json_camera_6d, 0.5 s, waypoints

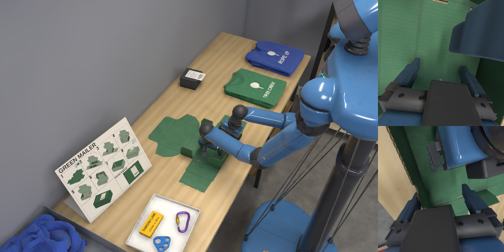R 197 71 1904, -22 61 76, -85 -50 16, 94. L 120 126 1928, 15 47 87, 88 34 -34, 94. Base. Camera 2230, 1 -72 -70
{"right": {"position": [0.197, 0.071, 1.904], "rotation": [-0.477, 0.609, -0.633, -0.850, -0.502, 0.158], "gripper": 0.094}, "left": {"position": [0.120, 0.126, 1.928], "rotation": [0.449, -0.818, 0.360, 0.880, 0.336, -0.336], "gripper": 0.094}, "base": [0.000, 0.000, 0.000]}

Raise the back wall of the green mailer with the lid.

{"right": {"position": [0.187, 0.115, 1.955], "rotation": [-0.483, 0.609, -0.629, -0.876, -0.337, 0.346], "gripper": 0.094}, "left": {"position": [0.121, 0.135, 1.937], "rotation": [0.457, -0.815, 0.358, 0.876, 0.341, -0.341], "gripper": 0.094}, "base": [0.000, 0.000, 0.000]}
